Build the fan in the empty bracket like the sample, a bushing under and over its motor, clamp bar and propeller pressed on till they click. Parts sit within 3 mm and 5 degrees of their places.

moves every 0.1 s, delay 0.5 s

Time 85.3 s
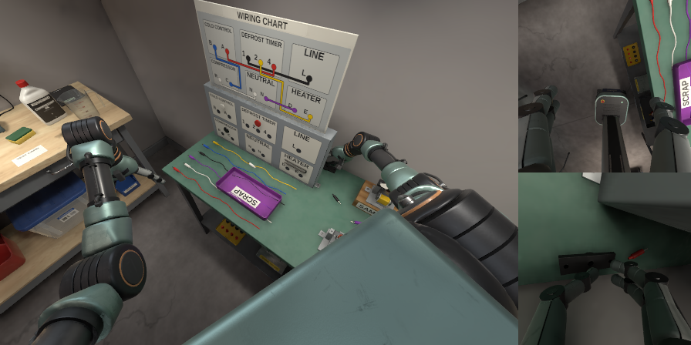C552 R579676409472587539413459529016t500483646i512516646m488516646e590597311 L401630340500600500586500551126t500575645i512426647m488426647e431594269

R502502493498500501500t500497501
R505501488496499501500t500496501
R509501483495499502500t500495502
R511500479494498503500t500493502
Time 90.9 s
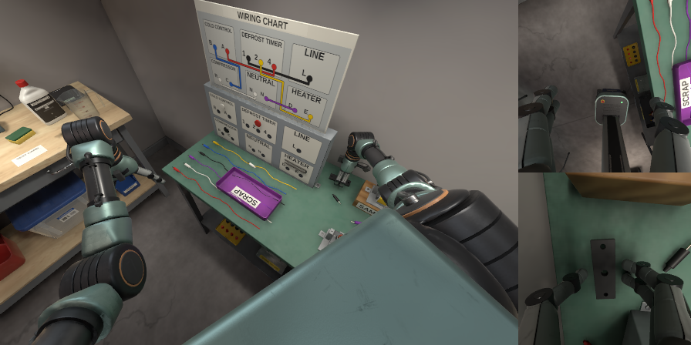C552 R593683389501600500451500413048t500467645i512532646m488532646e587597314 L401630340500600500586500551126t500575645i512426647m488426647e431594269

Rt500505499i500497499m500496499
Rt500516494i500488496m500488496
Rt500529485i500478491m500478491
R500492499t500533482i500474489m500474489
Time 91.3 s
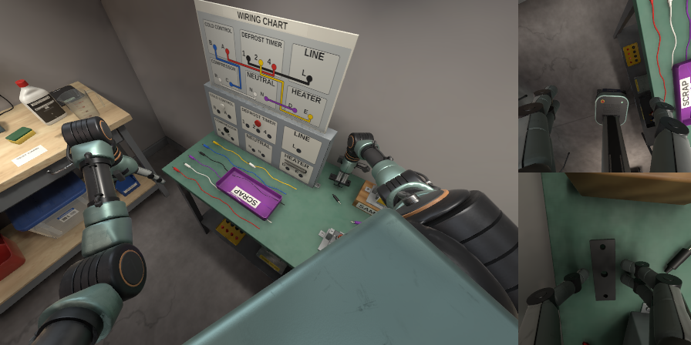C552 R593683389501600500451500413036t500474646i512526646m488526647e586598314 L401630340500600500586500551126t500575645i512426647m488426647e431594269

R500481499t500533482i500472488m500472488
R498468498t500533482i500471488m500471488
R495457495t500534481i500470487m500470487
R491449493
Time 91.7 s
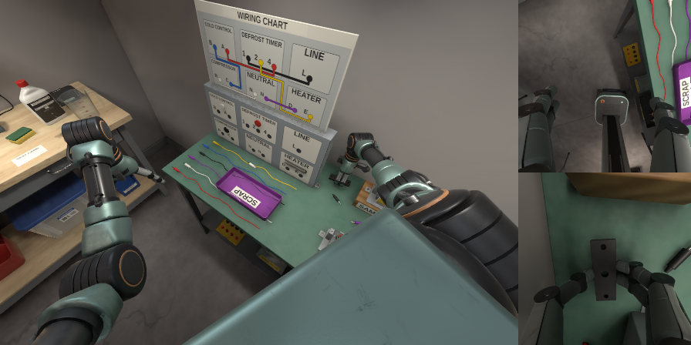C552 R593683389501600500451500413026t500479645i512522646m488522646e586598314 L401630340500600500586500551126t500575645i512426647m488426647e431594269

R489445491
R488447490
R488449491
R489457492
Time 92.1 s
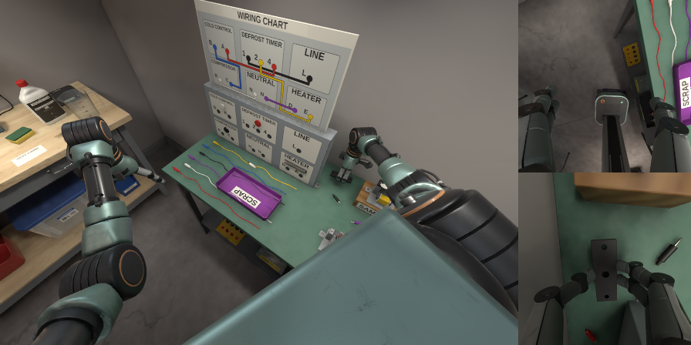C552 R592672389501600500451501413025t500480644i512522646m488522646e594594311 L401630340500600500586500551126t500575645i512426647m488426647e431594269

R491464494
R494477495
R496487496t500533482
R498495496
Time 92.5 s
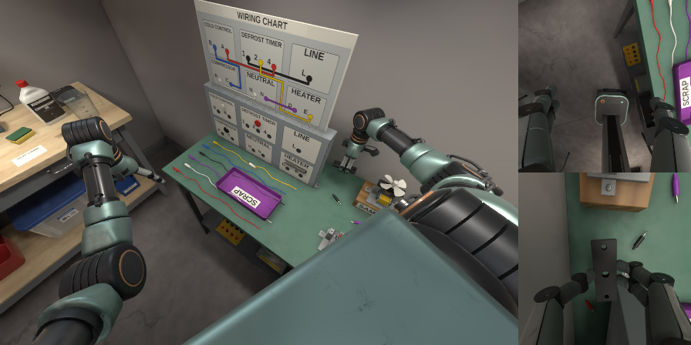C552 R587651386501600500451501413025t500480644i512522646m488522646e606580309 L401630340500600500586500551126t500575645i512426647m488426647e430594269

R499499497
hold
R500499498
hold
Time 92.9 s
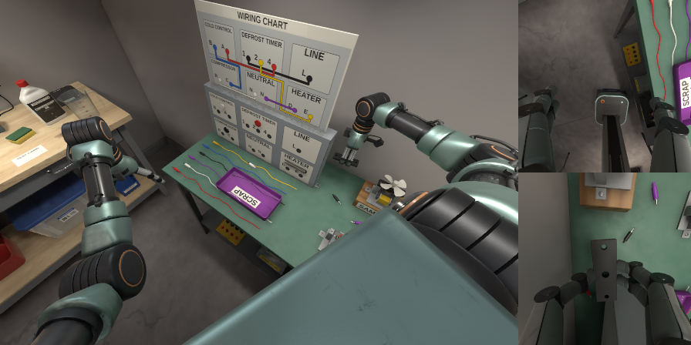C552 R584641385501600500451500413025t500480644i512522646m488522646e610571310 L401630340500600500586500551126t500575645i512426647m488426647e431594269

hold
B498499499
B491496496
B481492493
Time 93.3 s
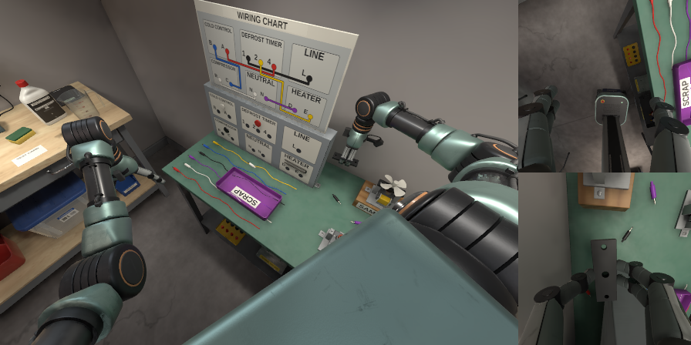C552 R584641384501600500451500413025t500480644i512522646m488522646e610571310 L401630340500600500586500551126t500575645i512426647m488426647e431594269

B471487489
B462483485
B454480481
B446477478
B441474476
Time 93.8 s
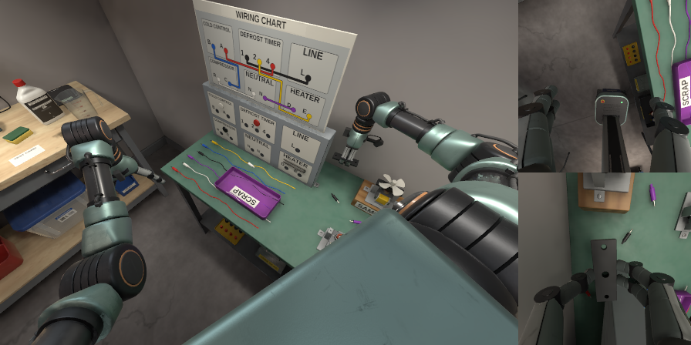C552 R585642384501600500451500413025t500480644i512522646m488522646e612570308 L402631339500600499586500551126t500575645i512426647m488426647e433594268

B438473474
B436472473
B435473473
B435472474
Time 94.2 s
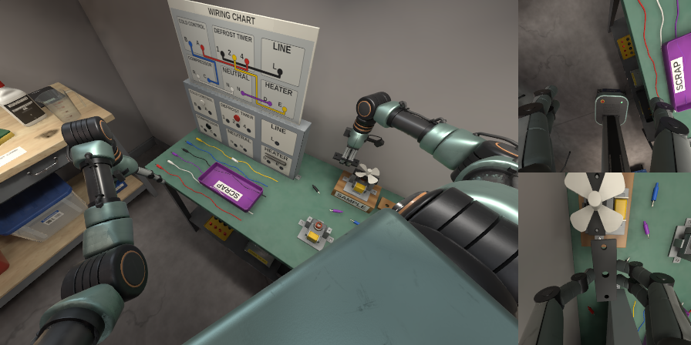C552 R585641384501600500451500413025t500480644i512522646m488522646e608569312 L402630339500600500586500551126t500575645i512426647m488426647e429595269

B438473475
B444475477
B448478478
B454481481
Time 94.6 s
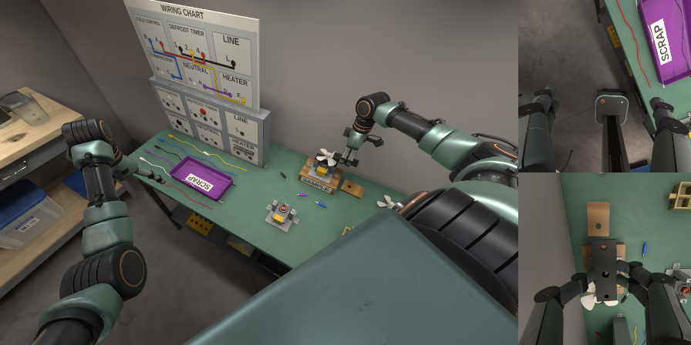C552 R584642384501600500451500413025t500480644i512522646m488522646e610570310 L401630340500600500586500551126t500575645i512426647m488426647e430594269

B463484485
B473488489
B483492493
hold
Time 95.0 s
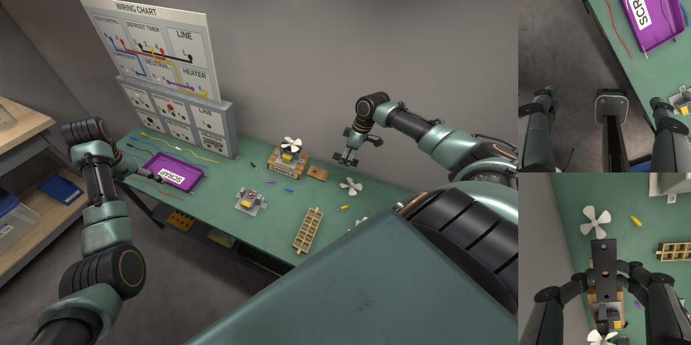C552 R583641385500600500451500413025t500480644i512522646m488522646e609571310 L400630340500600500586500551126t500575645i512426647m488426647e429594270

hold
hold
hold
hold
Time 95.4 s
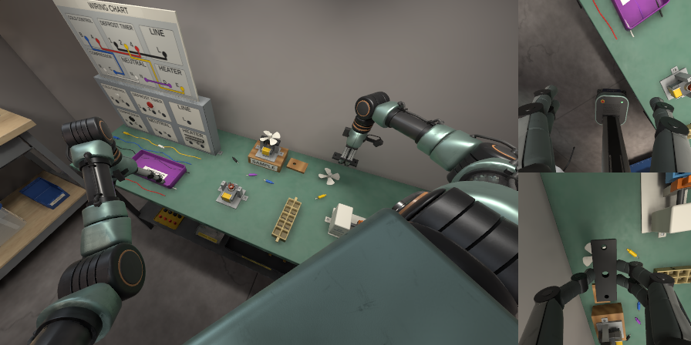C552 R583641385500600500451500413025t500480644i512522646m488522646e608571311 L400630340500600500586500551126t500575645i512426647m488426647e428594271

hold
Rt500532483
hold
hold
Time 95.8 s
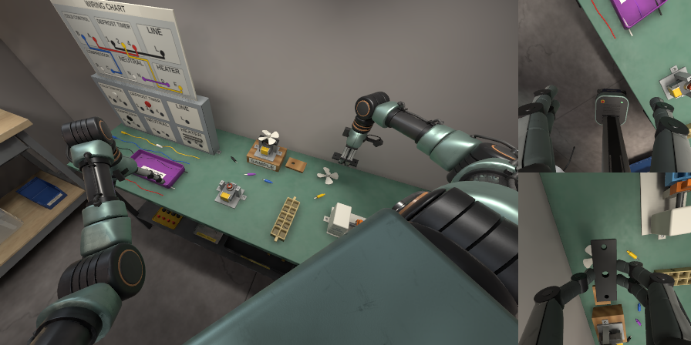C552 R584641384501600500451500413025t500480644i512522646m488522646e610571309 L401631340500600499586500551126t500575645i512426647m488426647e431594269

hold
hold
R489500496
R476501494500499500500
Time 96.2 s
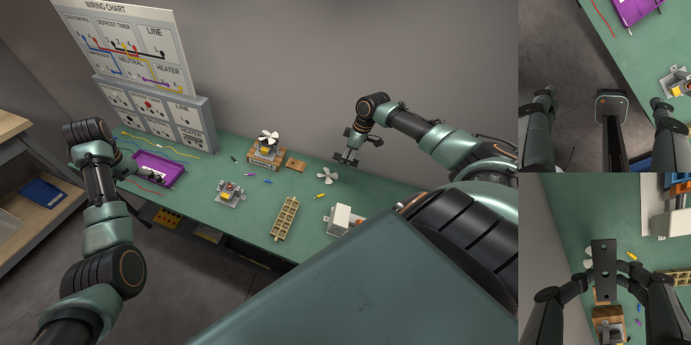C552 R584641385501600500451500413025t500480644i512522646m488522646e610571310 L401630340500600500586500551126t500575645i512426647m488426647e430594269

R461502493
R452503494500499500500
R445504493500499500500
R445504493499498500500
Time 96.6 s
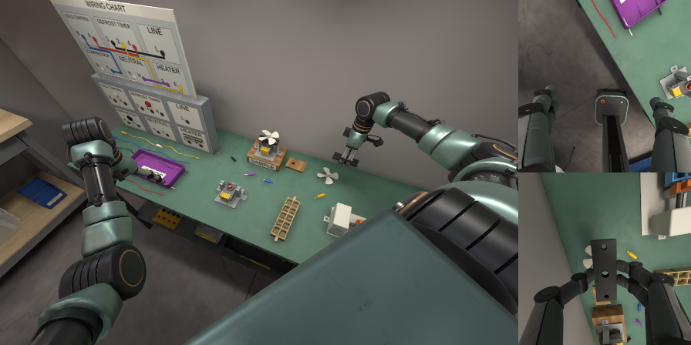C552 R584641384501600500451500413025t500480644i512522646m488522646e610571310 L401631340500600500586500551126t500575645i512426647m488426647e431594269

R444504492
R445505493500498501500
R446505493500498501500
R445505493
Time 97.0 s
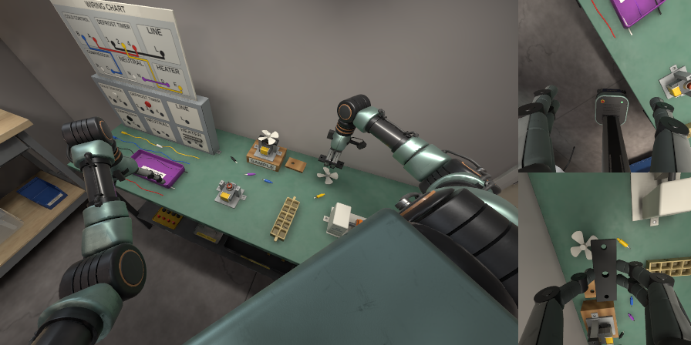C552 R565644382501600500453500412025t500480644i512522646m488522646e599588311 L401630340500600500586500551126t500575645i512426647m488426647e430594269

R444504492499499500500
R445504492500499500500
R445504493500498500500
R445505493500498501500
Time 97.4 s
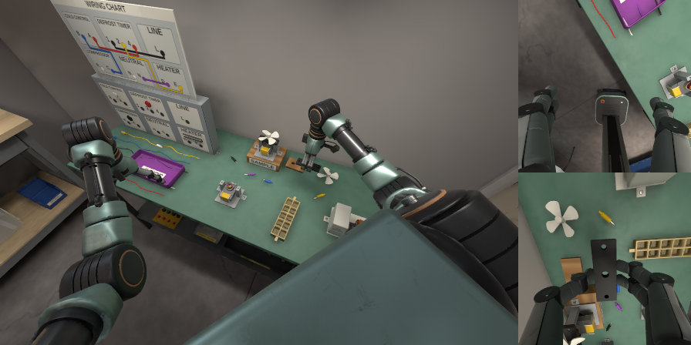C552 R542646380500600499455499411025t500480644i512522646m488522646e580604312 L401630340500600500586500551126t500575645i512426647m488426647e431594269

R445505493
R445505493500499500500
R445504493500498500500
R448504493
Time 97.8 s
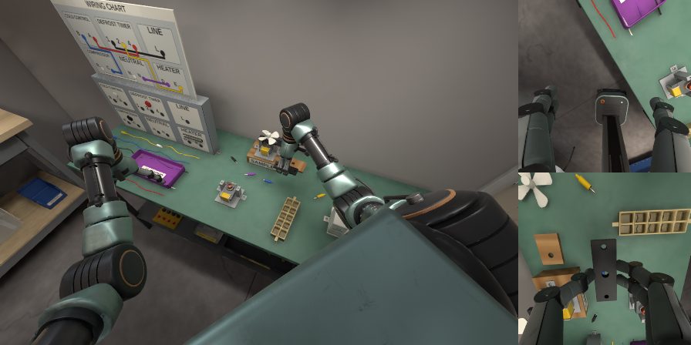C552 R522648378500600498456498410025t500480644i512522646m488522646e562611312 L401630340500600500586500551126t500575645i512426647m488426647e431594269

R452504493500499501500
R457504494500499501500
R462504495500499501500
R468504496500499500500
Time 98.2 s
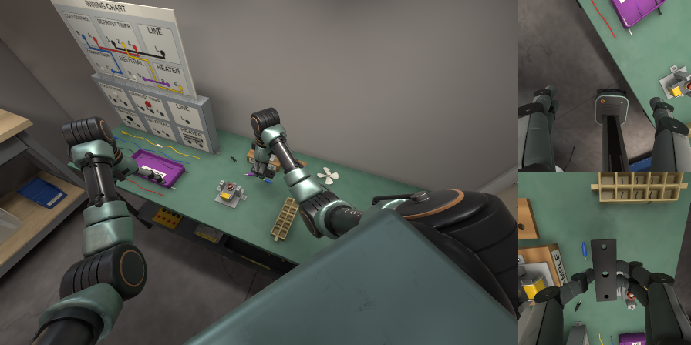C552 R497651375499600497459497409025t500480644i512522646m488522646e534613309 L401630340500600500586500551126t500575645i512426647m488426647e431594269

R473505496500499500500
R478505497
R484506497
R490506498500500501500
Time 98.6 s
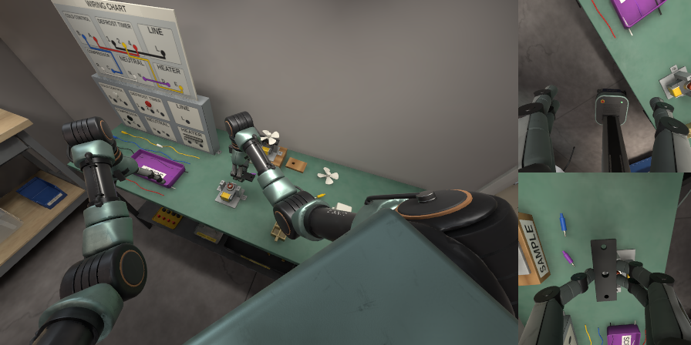C552 R479653373499600497460496408025t500480644i512522646m488522646e520609308 L401630340500600500586500551126t500575645i512426647m488426647e432594269

R496508498
R499508499
R501505499
R501502499
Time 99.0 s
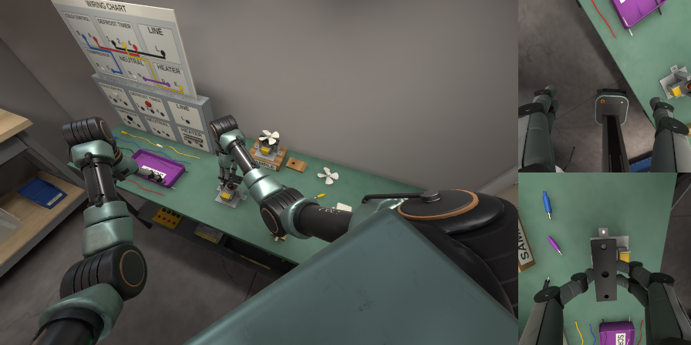C552 R469656373499600496461496408025t500480644i512522646m488522646e514606308 L401630340500600500586500551126t500575645i512426647m488426647e432594269

hold
hold
Rt500532484m500470486
hold
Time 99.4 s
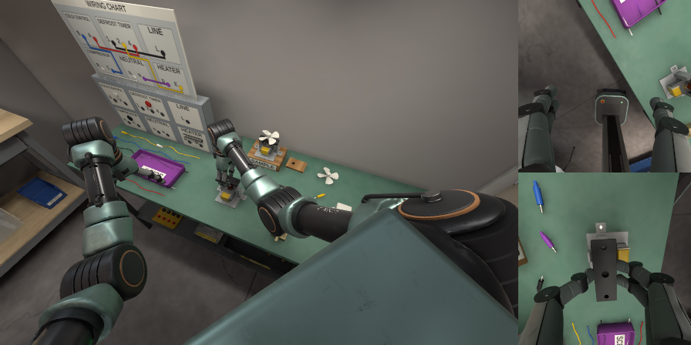C552 R468659372498600496461496408025t500480644i512522646m488522646e513606308 L401630340500600500586500551126t500575645i512426647m488426647e431594269

hold
hold
R501499499
R502499499
hold
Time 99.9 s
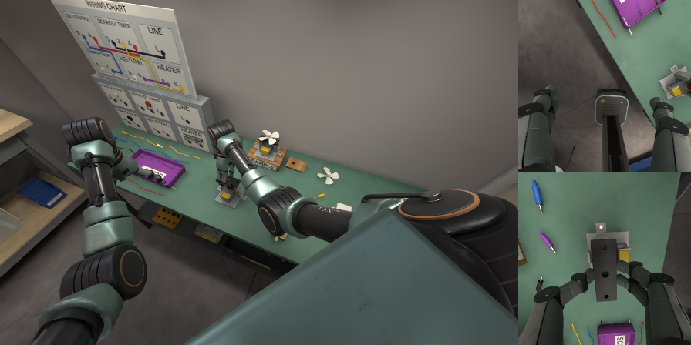C552 R468659372498600496461496408025t500479644i512522646m488522646e513606308 L401630340500600500586500551126t500575645i512426647m488426647e431594269

hold
hold
R500500498501499499500t500531485i500471487m500471487
R501501498502499499500
R501507498
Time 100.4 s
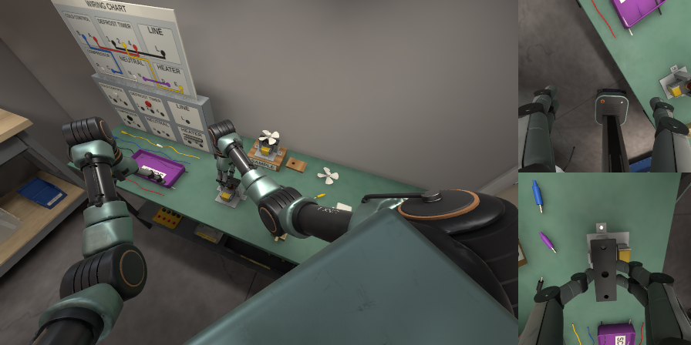C552 R468659373498600496461496408025t500479644i512521646m488521646e513606308 L401630340500600500586500551126t500575645i512426647m488426647e431594269

R501511499
R501513499
R501510500
R501506499i500473488m500473488
hold
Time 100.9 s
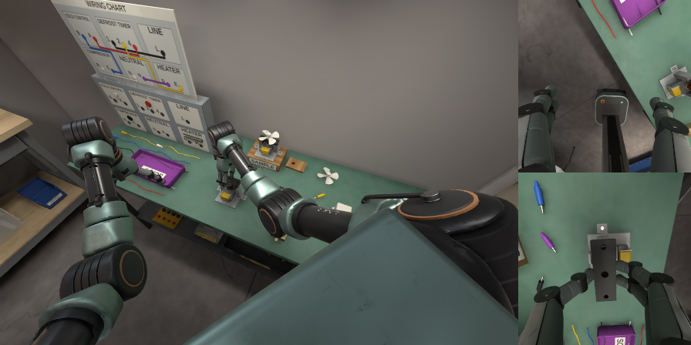C552 R468661372499600498462498408025t500479645i512521646m488521646e513606307 L401630340500600500586500551126t500575645i512426647m488426647e432594269

hold
hold
R500500499
R499501499501501499500
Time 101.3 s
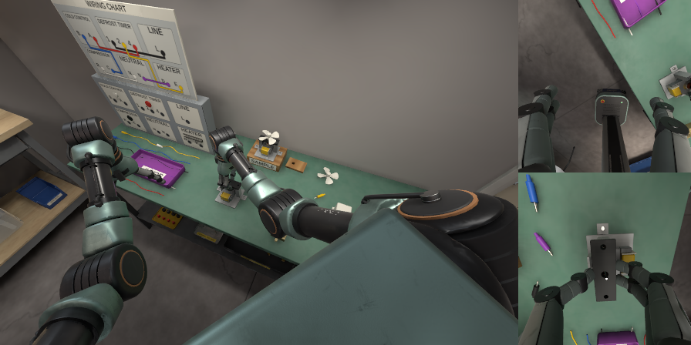C552 R468665373499600498462497408025t500479645i512521646m488521646e514606307 L401630340500600500586500551126t500575645i512426647m488426647e431594269

R499502499
R500504498
R501505499
R501505499
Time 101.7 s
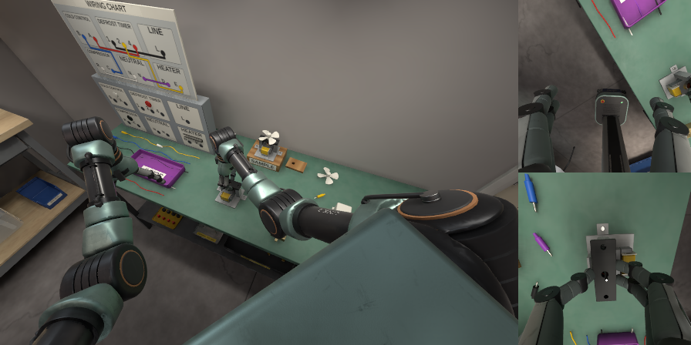C552 R468666372499600498462498408025t500479645i512521646m488521646e514607307 L401630340500600500586500551126t500575645i512426647m488426647e431594269

R501503499
hold
hold
hold
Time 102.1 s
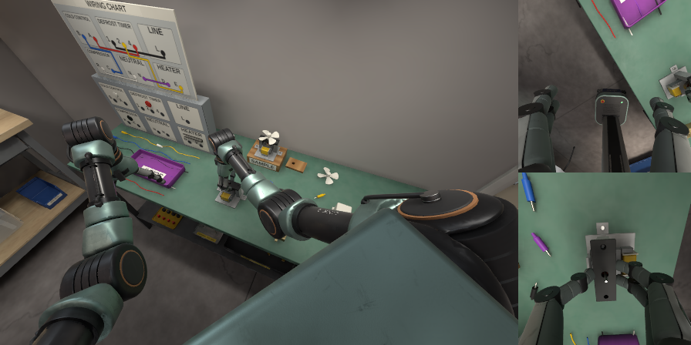C552 R468668372500600499461499408025t500479645i512521646m488521646e513606307 L401630340500600500586500551126t500575645i512426647m488426647e432594269

R501505498
R501508498
R502511497
R502514497
R502516497t500534481i500473489m500473489
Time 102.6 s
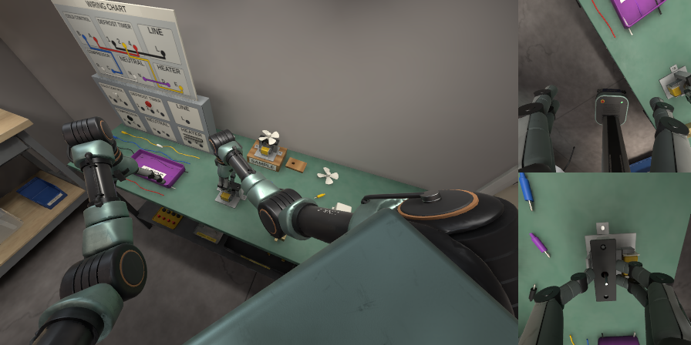C552 R468668373500600499461499408025t500479645i512521646m488521646e513606308 L401630340500600500586500551126t500575645i512426647m488426647e431594269

R502517497
Rt500536480i500472489m500472489
R503515496
R503509497
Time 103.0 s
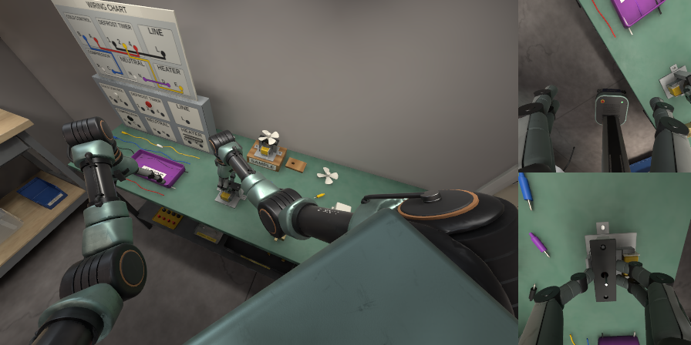C552 R467669374499600500461499408025t500479645i512521645m488521645e513606309 L401630340500600500586500551126t500575645i512426647m488426647e431594270

R502504498
R501499498
R501496498
R501495498
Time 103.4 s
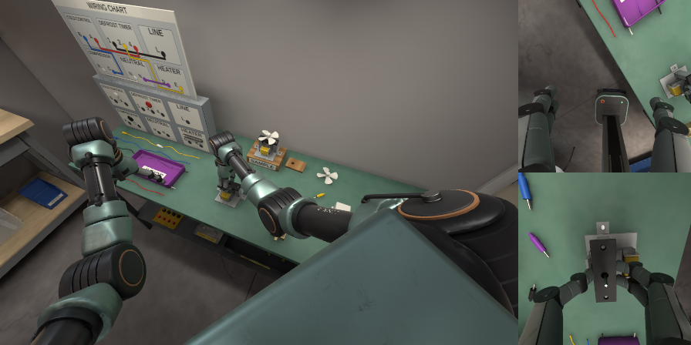C552 R467669374499600500461499408025t500479644i512521645m488521645e512606310 L401630341500600500586500551126t500575645i512426647m488426647e430594271

hold
hold
Rt500527487i500477491m500477491
Rt500510497i500492498m500492498
